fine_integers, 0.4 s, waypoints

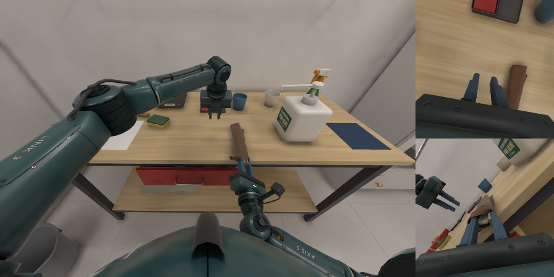R 429 -131 772, 100 -7 0, -5 -82 -57, 26. L 614 -29 846, 31 1 -95, -1 -100 -1, 24. Base. Head 0 42. Camera 113 0 1169, 74 0 -67, 0 -100 0
42931,-13105,77150,-18700,6578,-19169,2636,61418,-2878,84583,-30946,258,-4899,2377,0,0,0,2,7342

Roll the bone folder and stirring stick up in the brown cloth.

42853,-13645,77201,-17031,8792,-17681,2090,61414,-2881,84611,-30946,257,-4897,2377,4,-12,1,-26,7342
